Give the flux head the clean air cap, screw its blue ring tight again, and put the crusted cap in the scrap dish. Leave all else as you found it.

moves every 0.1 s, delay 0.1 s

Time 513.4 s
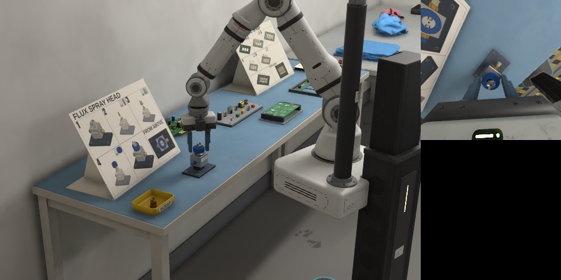C523 R489709734500600500595500531045e548579723

R500499500500495500460
R500500500500499500462
hold
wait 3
R500500500500524500500
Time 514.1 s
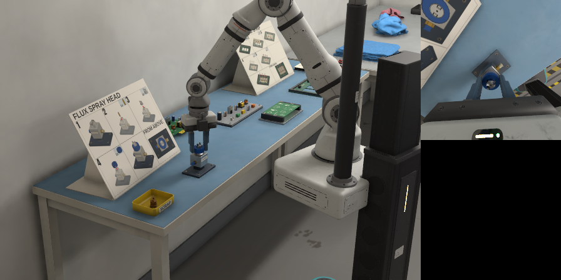C523 R489709734500600500594500535038e548579723

R500500500500547500500
R500500500500560500500
R500500500500560500500
R500500500500561500500
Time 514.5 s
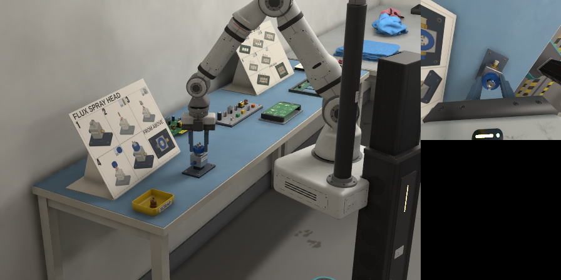C523 R489709734500600500594500465038e548579723

R500500500500561500500
R500500500499561500500
R500500500499560500500
R501500500499560500500
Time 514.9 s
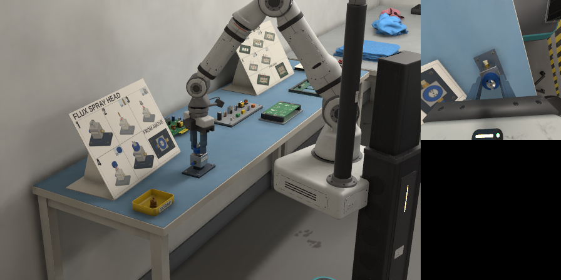C523 R489709734500600500546500411038e548579723

R501500500499561500500
R501500500499561500500
R501500500499561500500
R501500500499561500500
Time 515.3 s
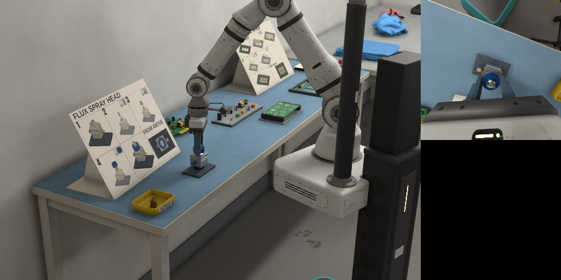C523 R489709735500600501455501411038e548579723

R501500500499561500500
R500500500499560501500
R500500499499560501500
R500500499499561501500
